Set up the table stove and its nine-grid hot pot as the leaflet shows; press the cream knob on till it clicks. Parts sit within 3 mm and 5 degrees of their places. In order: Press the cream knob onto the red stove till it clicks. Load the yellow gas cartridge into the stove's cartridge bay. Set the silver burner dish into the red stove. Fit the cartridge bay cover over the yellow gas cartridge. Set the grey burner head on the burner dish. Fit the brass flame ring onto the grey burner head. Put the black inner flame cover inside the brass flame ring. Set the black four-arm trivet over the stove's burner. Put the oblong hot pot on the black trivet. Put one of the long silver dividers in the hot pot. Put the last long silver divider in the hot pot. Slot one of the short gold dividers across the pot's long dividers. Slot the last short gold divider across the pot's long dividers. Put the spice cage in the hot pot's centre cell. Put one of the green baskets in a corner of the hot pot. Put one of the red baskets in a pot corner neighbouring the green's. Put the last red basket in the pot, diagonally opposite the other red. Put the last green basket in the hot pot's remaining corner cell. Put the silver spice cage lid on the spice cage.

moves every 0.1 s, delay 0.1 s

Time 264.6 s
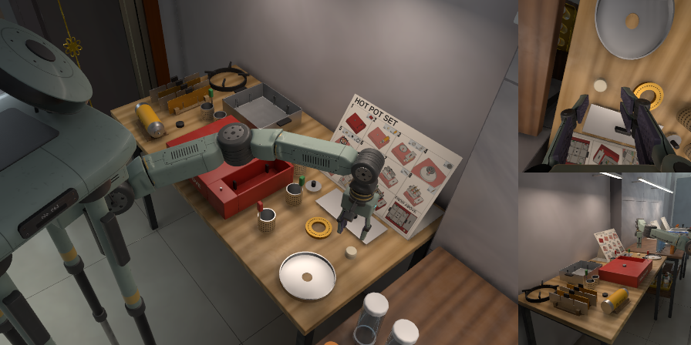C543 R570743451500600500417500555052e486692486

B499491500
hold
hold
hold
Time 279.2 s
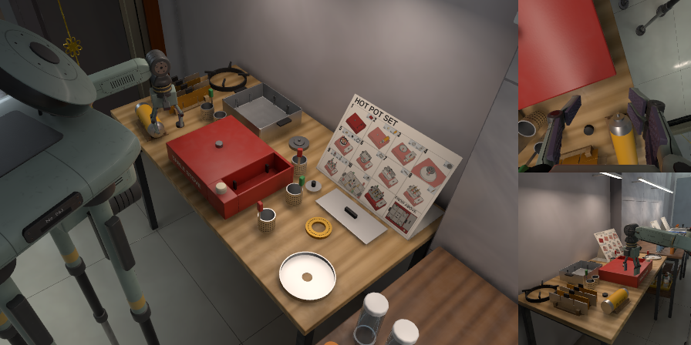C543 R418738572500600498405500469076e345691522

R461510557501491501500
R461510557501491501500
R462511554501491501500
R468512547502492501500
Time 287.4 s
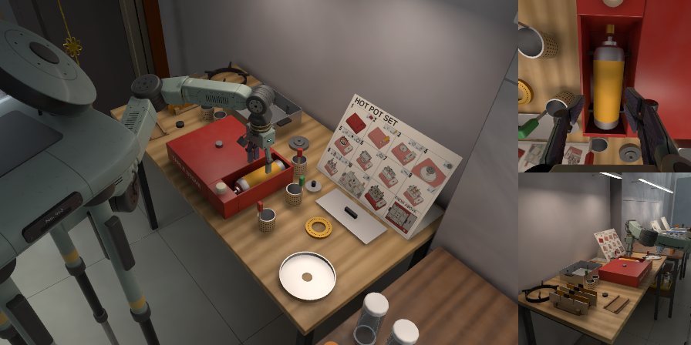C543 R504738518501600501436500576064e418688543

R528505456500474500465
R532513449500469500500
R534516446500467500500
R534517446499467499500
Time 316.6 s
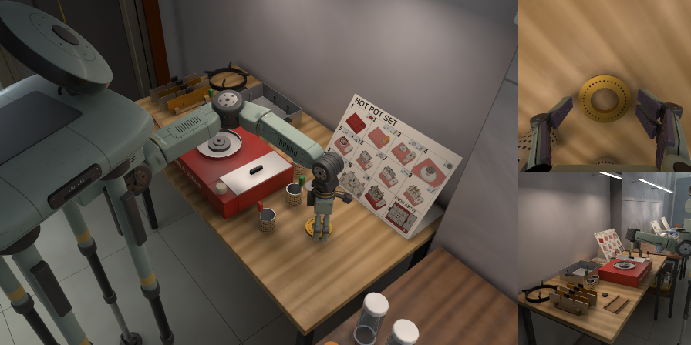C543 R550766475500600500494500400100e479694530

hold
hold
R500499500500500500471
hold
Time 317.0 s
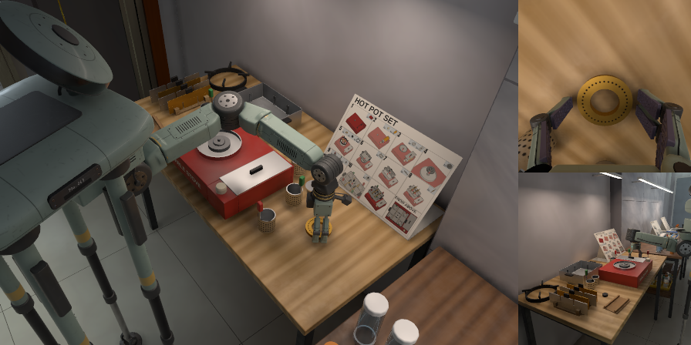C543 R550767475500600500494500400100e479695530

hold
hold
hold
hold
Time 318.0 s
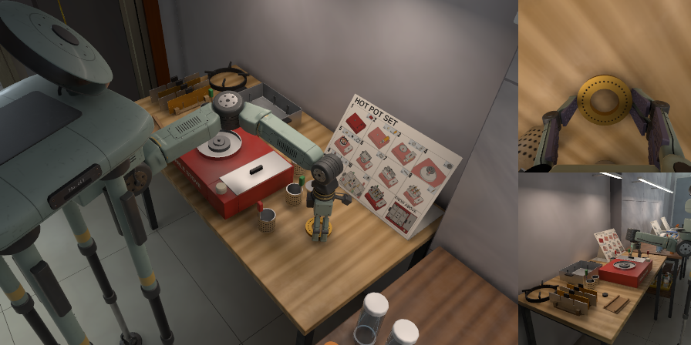C543 R550767475500600500494500400083e479695530

R500453500
R498443502
R493440507
R487445513
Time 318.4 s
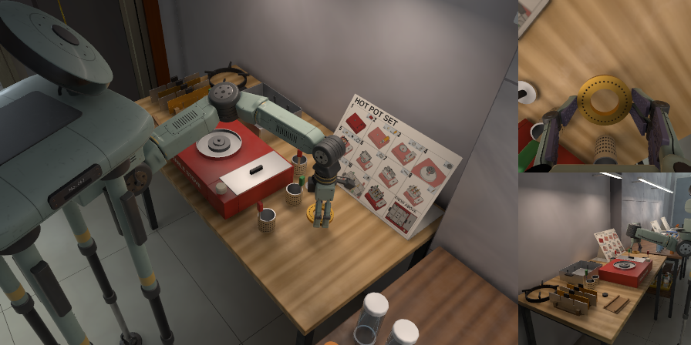C543 R549748475500600500494500400083e477687530

R477456522
R468468531500501500500
R459482539
R453491545500501501500e451498539
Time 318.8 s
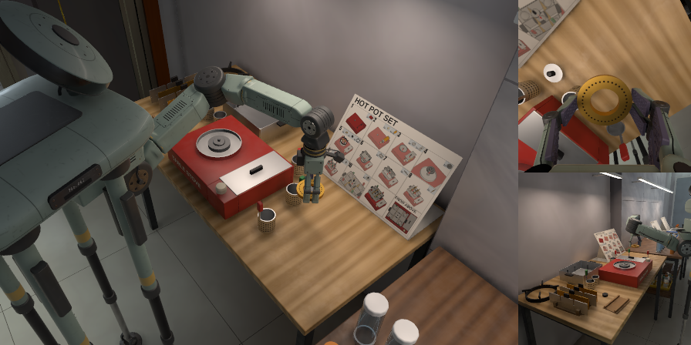C543 R539731485501600500493500400083e467677536

R451498546
R450500548500501501500
R449501547
R450501547500501501500
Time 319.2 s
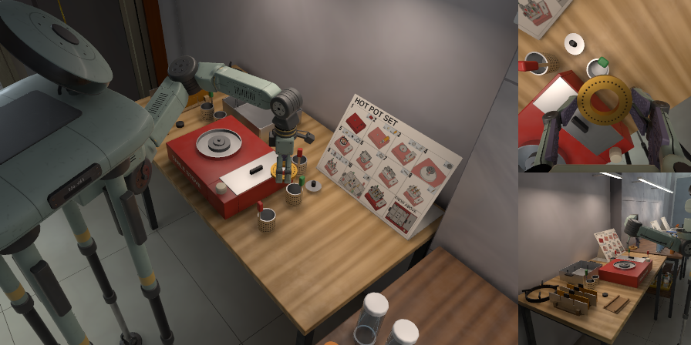C543 R519730504501600500492500400083e446677551

R450501547
R451501547500501501500
R450501547500502501500
R449502548
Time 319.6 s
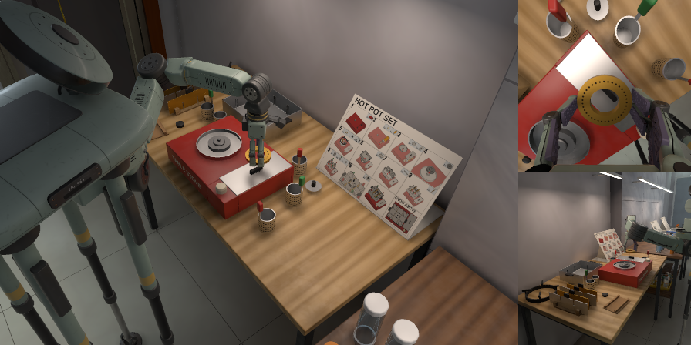C543 R499730523501600500491500400083e420679560

R451501547e439517503
R451502546500501501500
R453505545
R456508541e446500487
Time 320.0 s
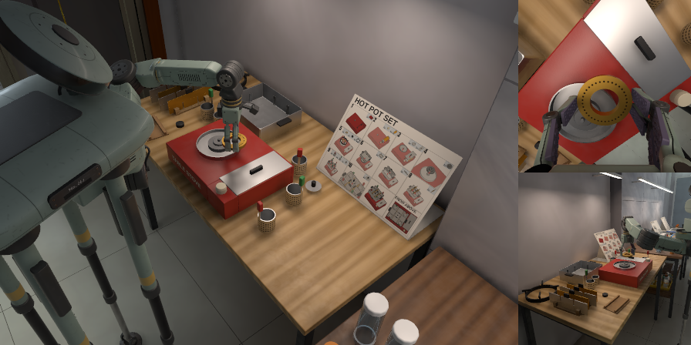C543 R478731542500600500489500401083e394686562

R469513529e462496488
R480514519e476500492
R491511509500501500500
R497505504
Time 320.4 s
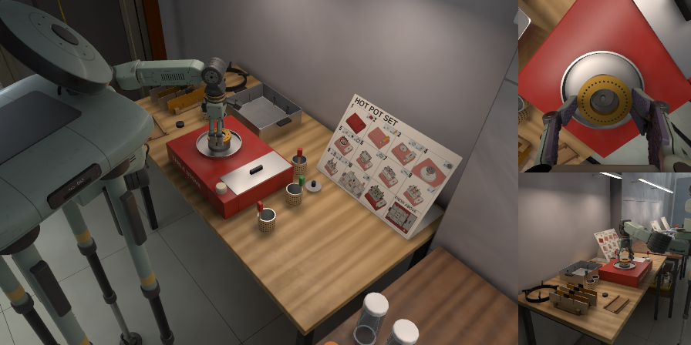C543 R467736553500600500489500401083e378687557

R500501500
hold
hold
R501505499
R501511499500500501500
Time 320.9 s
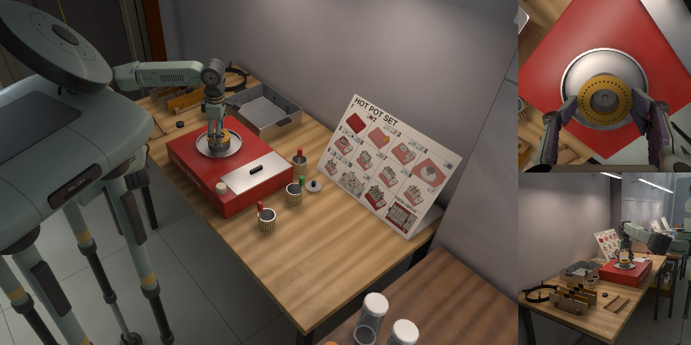C543 R466737553500600500488500401083e377688557

R501512499
R500509500
hold
R499501500
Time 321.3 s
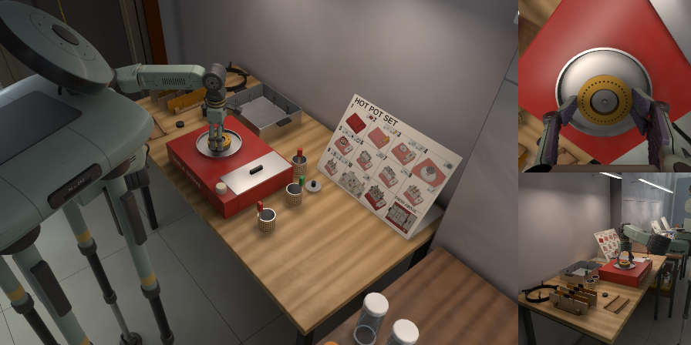C543 R467741553499600500488500401083e377690558

hold
hold
R500501500500500500511
hold
hold
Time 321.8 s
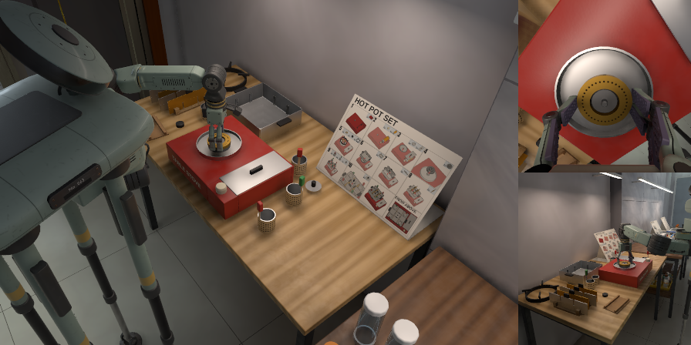C543 R467741553499600500488500401084e377690558

hold
hold
hold
R500494500
R500482500
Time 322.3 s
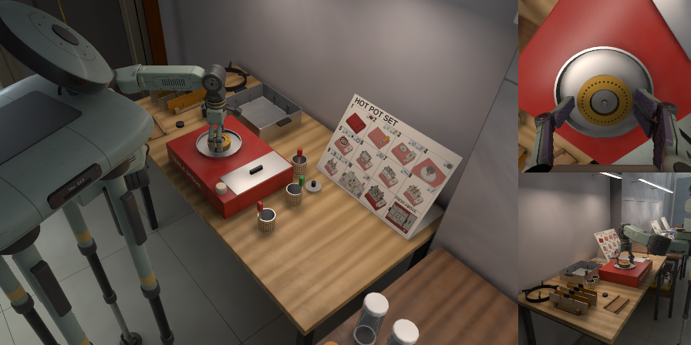C543 R467742553499600500488500401094e377690558

R498472503500500500460
R494469507500500500460
R488474515500499500460
R482486523500499500464
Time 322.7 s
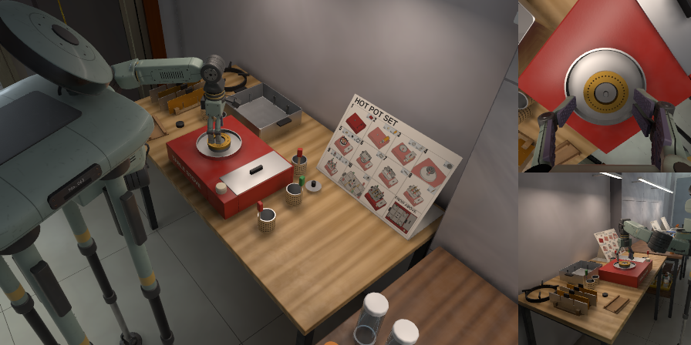C543 R466732554500600500488500401087e377686557

R475501532500499500500e479503491
R469514541500499500500e473500487
R464521547e472503486
R462523549501498500500
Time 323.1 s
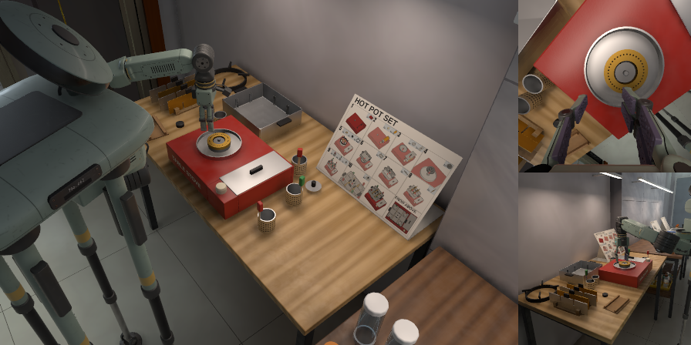C543 R456731566500600500489500401052e368686553

R462524548
R462524549
R462524548500499500500
R463525549500498500500
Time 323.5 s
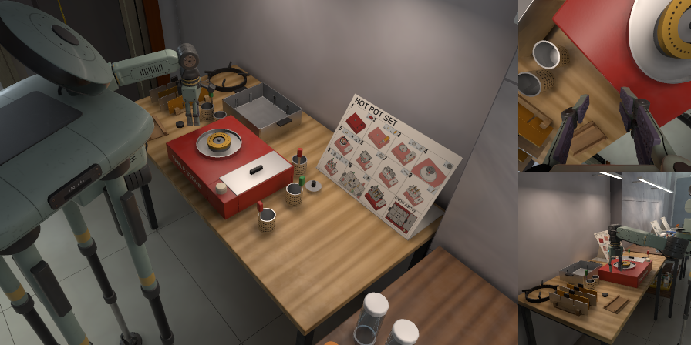C543 R441741587500600500491500400051e359691549

R463528548
R468530542501499500500
R474530533
R484528522
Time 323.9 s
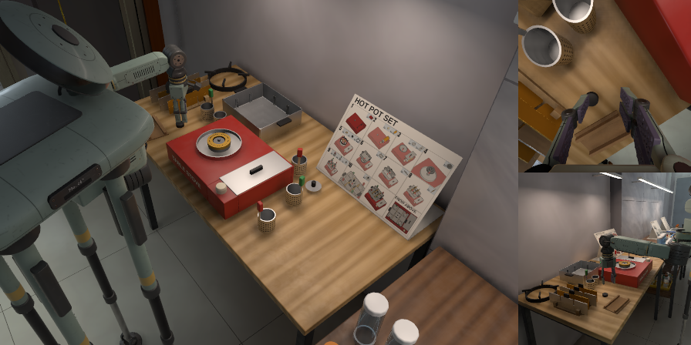C543 R426752606500600499493499400051e356698548

R492521512
R498511504501499501500
hold
R501501499501500500500
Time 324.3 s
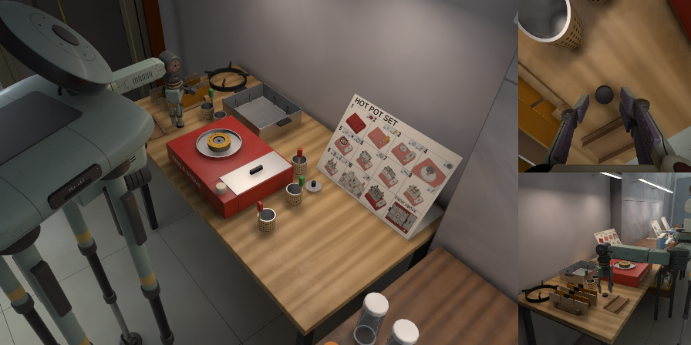C543 R421760612500600499494499400051e356703549

hold
R501500500
hold
R500504500
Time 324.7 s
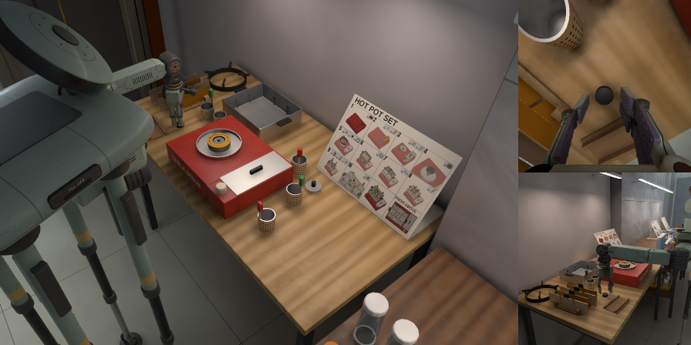C543 R421760611500600500494500400051e356703549

R500511501
R500513501500500500471
R500508500
hold
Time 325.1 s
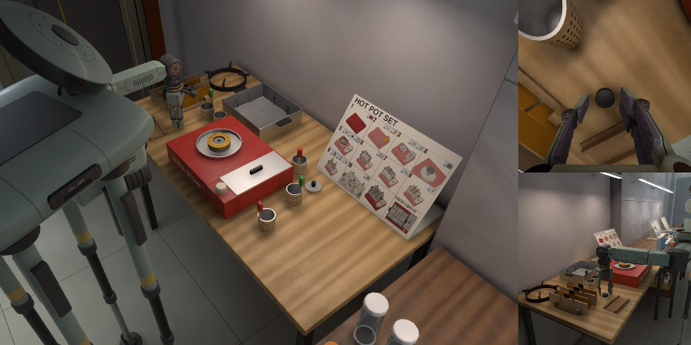C543 R421764612500600500494500400050e356704549

R500500500
hold
hold
hold
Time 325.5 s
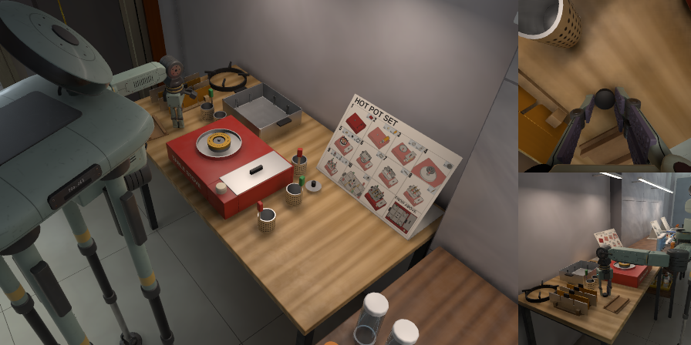C543 R421764612500600500494500400033e356705549

hold
hold
hold
R501486499
R502472497
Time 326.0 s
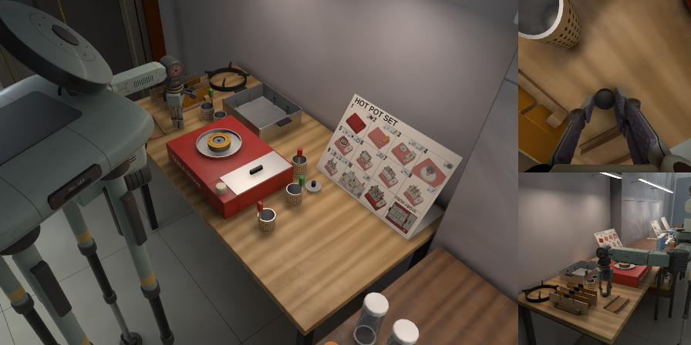C543 R421764612500600500494500400032e356704549

R507459491
R512457484
R520462475499501500500
R527469466
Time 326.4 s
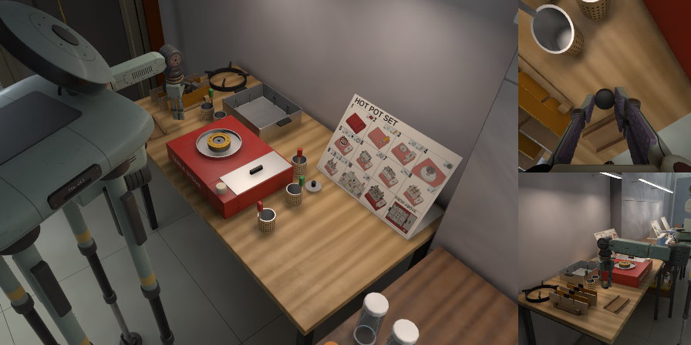C543 R424750608500600501494501400032e356697548

R535476455499502500500
R540481450e509489504
R542483447500502500500e513489506
R542484446
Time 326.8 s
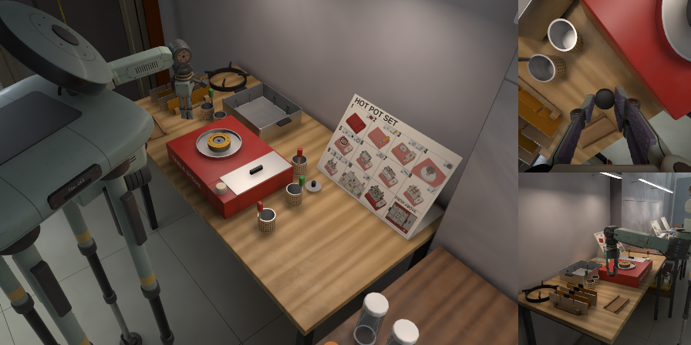C543 R437739591500600500492500400032e359691548

R542484446499502500500
R543484445
R540487449499501500500
R537491453499501500500
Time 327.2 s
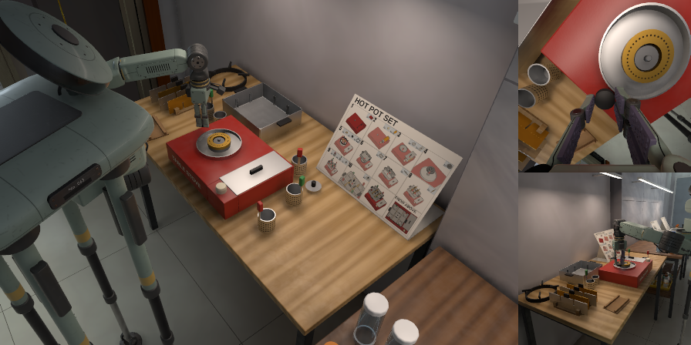C543 R454733570499600501490501401032e367684552

R528498465499501499500
R518504477499501499500
R509505488
R504503496
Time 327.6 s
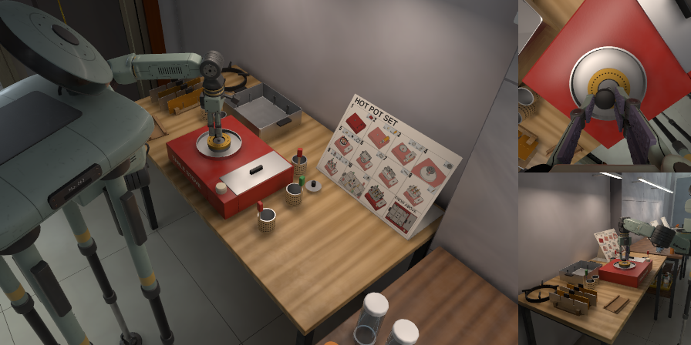C543 R466731554500600500488500401032e376680555

hold
hold
hold
R499506500
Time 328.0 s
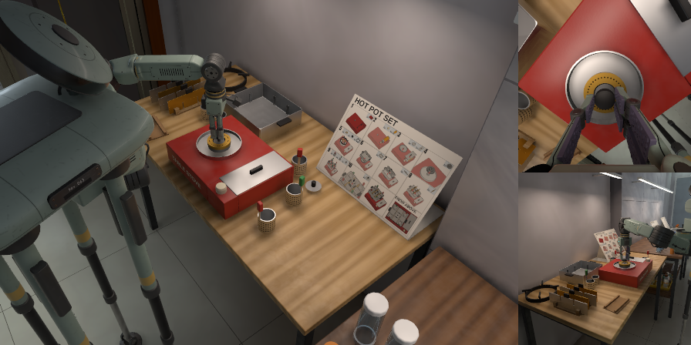C543 R467732553500600500488500401032e377681555

R499511500
R500513500
R500510500
hold
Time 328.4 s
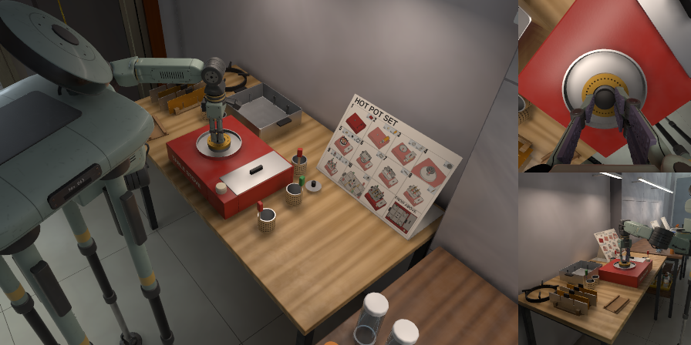C543 R467736553500600500488500401032e377682555

hold
R500500500
hold
R500500500500500500512
hold
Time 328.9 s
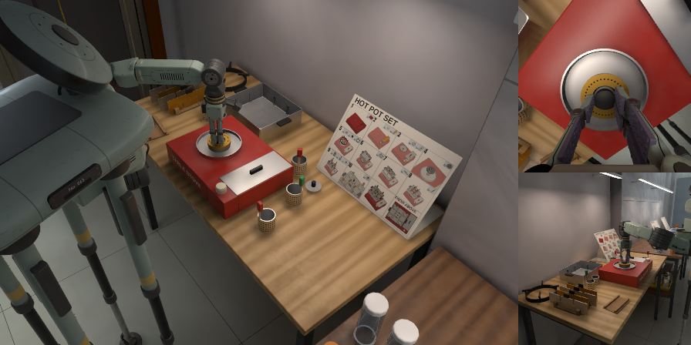C543 R467737553500600500488500401032e377683556

hold
hold
R500498500
R500487501
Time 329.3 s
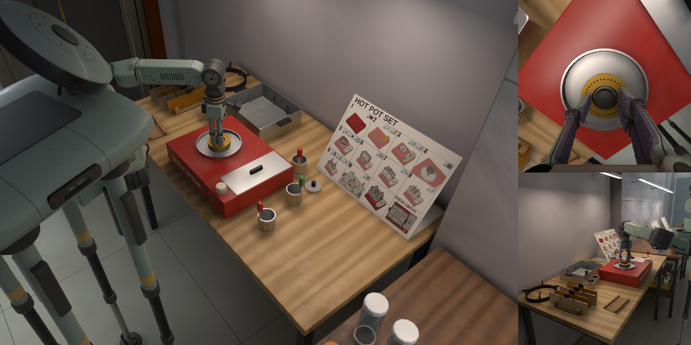C543 R467737553500600500488500401045e377683556

R501475503500500500482
R503470510
R506474519
R509487532
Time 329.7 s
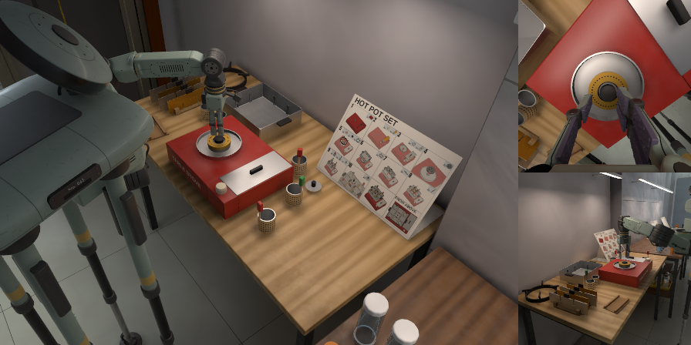C543 R467727556500600500488500401037e377679555

R512500543
R514512554
R517518561
R518520562
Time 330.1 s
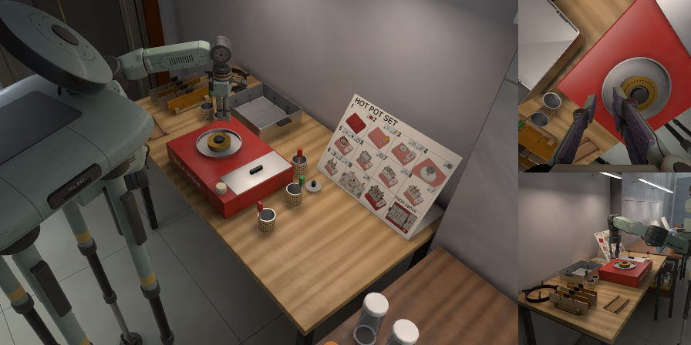C543 R472728574500600499488499401027e384680557

R518520564
R518520565502501499500
R518519564
R517520562
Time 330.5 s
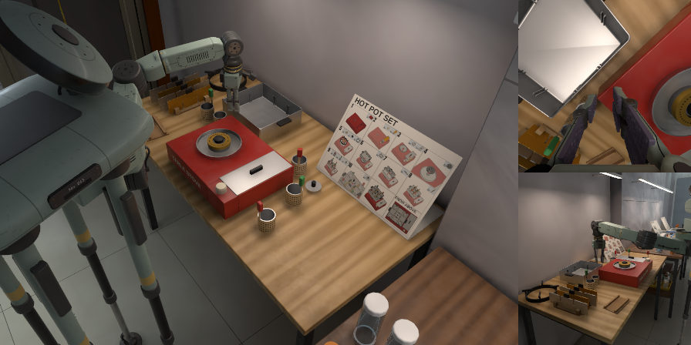C543 R480736600500600499487499401027e397686562

R516520558
R513520546
R509516531
R504511517
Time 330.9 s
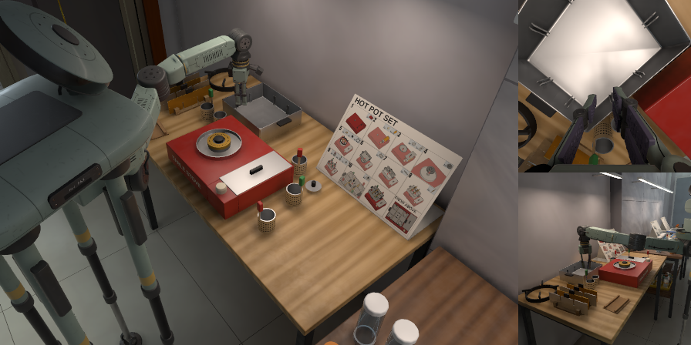C543 R486743621500600499487499401027e415692564

hold
hold
hold
B500501500
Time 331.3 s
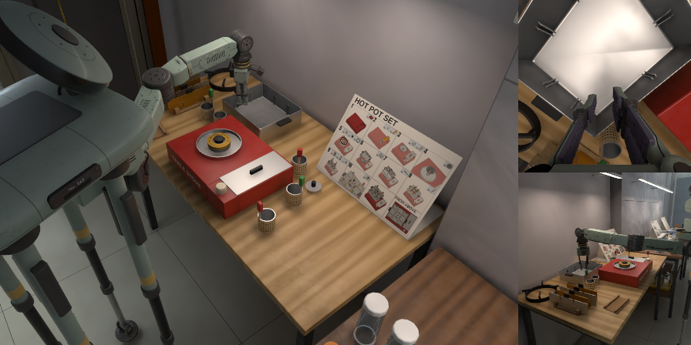C543 R486745624500600500487500401027e419694564

B502505500
B506510500
B510516500
B512521500
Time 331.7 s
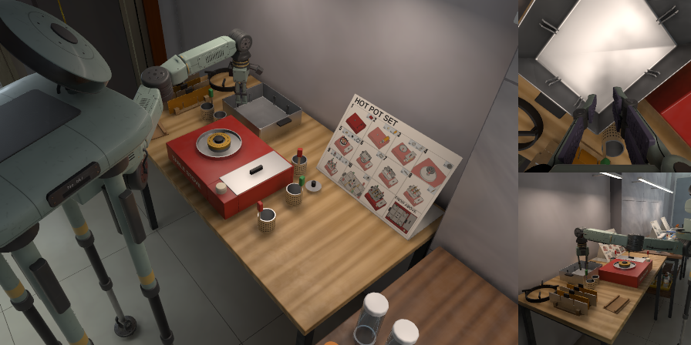C543 R485745626500600501487501401027e418694566

B515526499
B517530499
B520535499
B522538500
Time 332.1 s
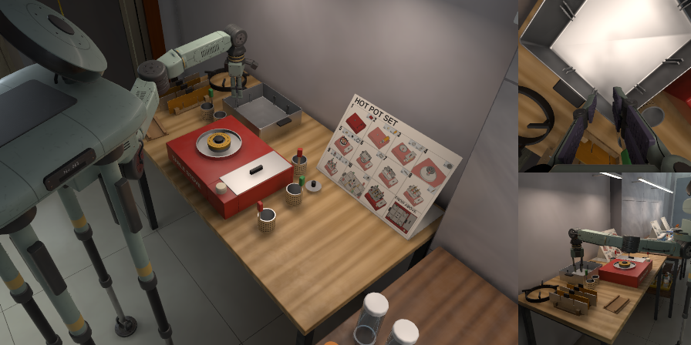C543 R480745638500600501487501401027e413694576

R500500501 B524540500
B525543499
B526545499
B526545499
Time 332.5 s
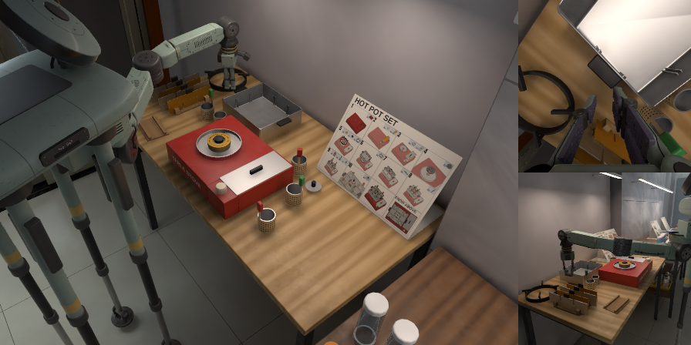C543 R472745655500600500487500401027e405694593

B526545500
B526545499
B525543499
B524542499
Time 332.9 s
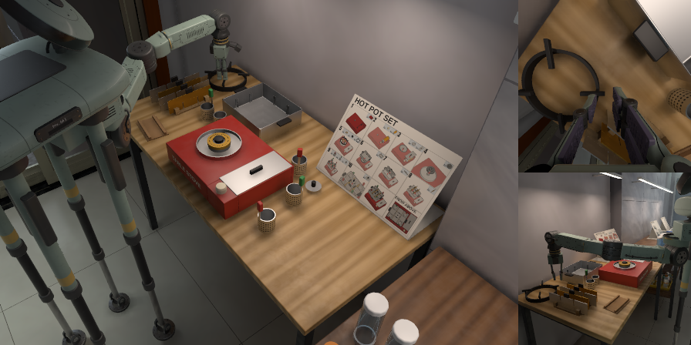C543 R462745674500600500487500401027e396694612

B522539500
B520535500
B518531499
B516527499
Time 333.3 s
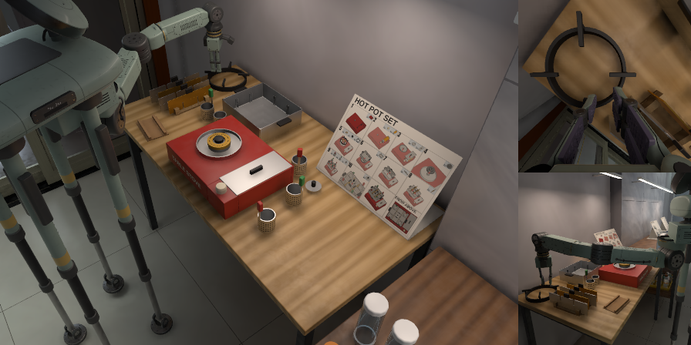C543 R454745690500600500486500401027e388694629

B513522500
B510517500
B506511500
B503506500
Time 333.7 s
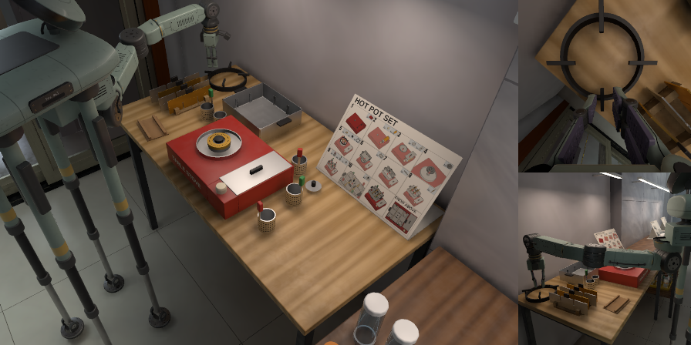C543 R450745699501600500486500401027e383694639

hold
hold
R500502500
R497512501
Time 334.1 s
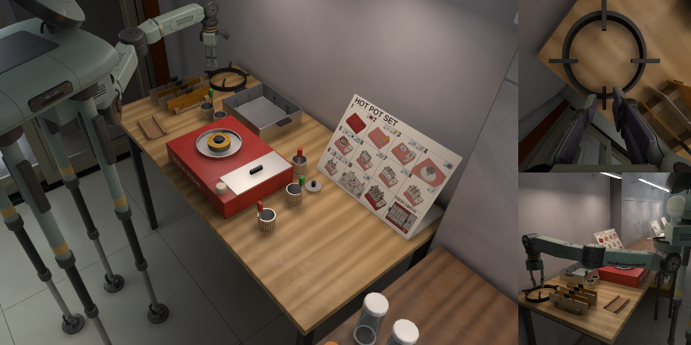C543 R450745700500600500486500401027e382694640

R495523501
R495530501
R498530500500499500500
R499526500
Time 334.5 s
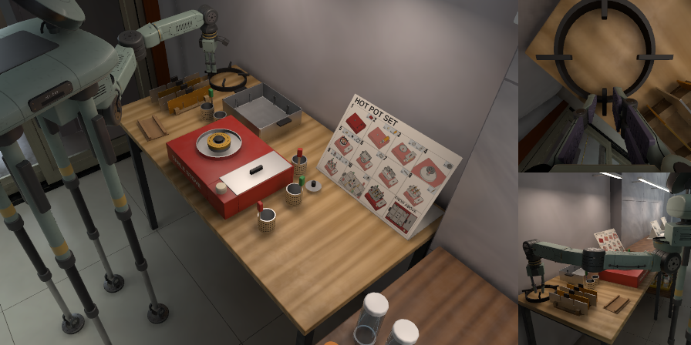C543 R448754700500600500486500401027e380698641

R500520500
R500510500
R500504500
R500502500500500500474
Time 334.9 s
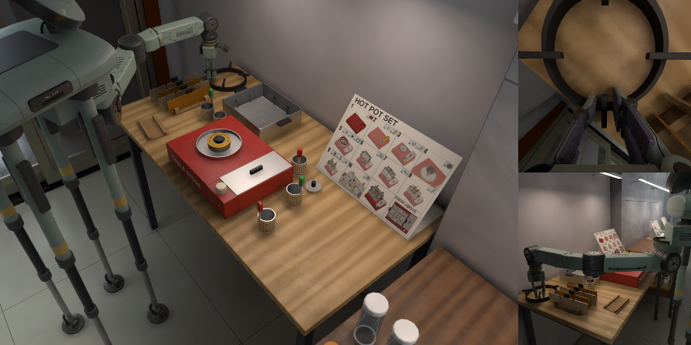C543 R448761700500600500487500401026e379701641

hold
hold
R500502501500500500500
hold
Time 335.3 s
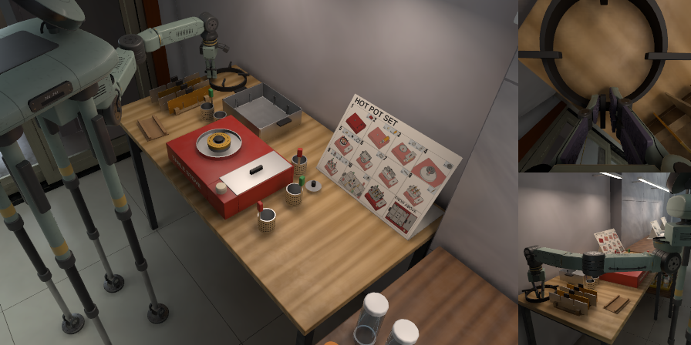C543 R448761700500600500487500401012e379702641

hold
hold
hold
hold
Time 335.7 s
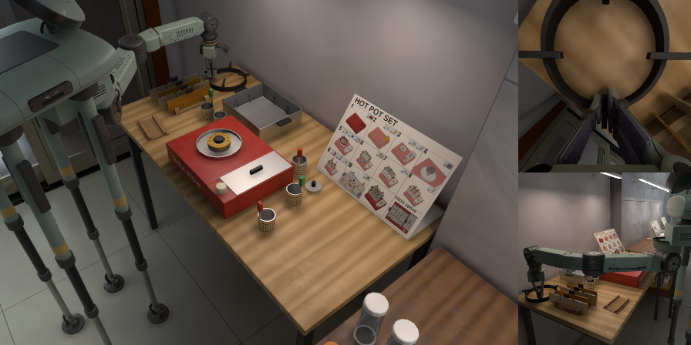C543 R448761700500600500488500401007e380702641

hold
R500488500
R501473498
R502453492501503500500
R503443484500506499500
R504440473500510499500
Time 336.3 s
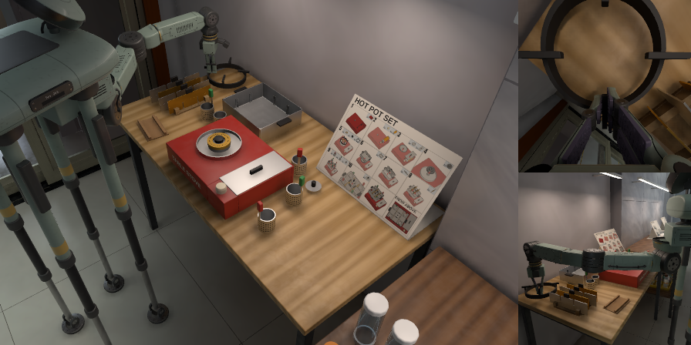C543 R449752699499600500486500401007e380697641

R506446462499513499500
R509454451499517499500
R509464445499519499500
R510474439499521499500
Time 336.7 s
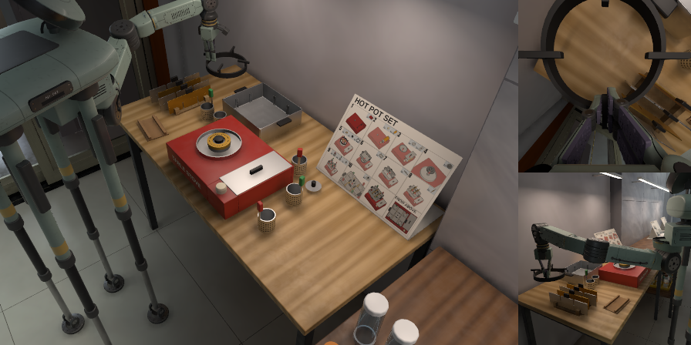C543 R451731685499600501469500405007e375685639

R510482436499521499500
R510490435498522499500
R510494435498522499500
R510497435498522499500
